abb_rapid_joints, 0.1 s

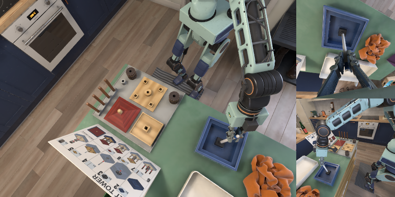R joints -45 40 14 74 -13 47 7, 435 558 208, 20 29 -94, -81 58 0, 11. Torso joints 405. Base. Camera 679 473 879, -13 -35 -93, -78 62 -13
MoveAbsJ [-45.3,40.2,14.2,73.6,-12.7,47.0,7.1], vmax, fine, tool0;
g_MoveTo 10.6;
Set_torso [405.0];
Set_base [0.0,0.0,0.0];

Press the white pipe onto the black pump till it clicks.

MoveAbsJ [-45.2,40.4,14.2,73.9,-12.7,46.5,7.1], vmax, fine, tool0;
g_MoveTo 0.4;
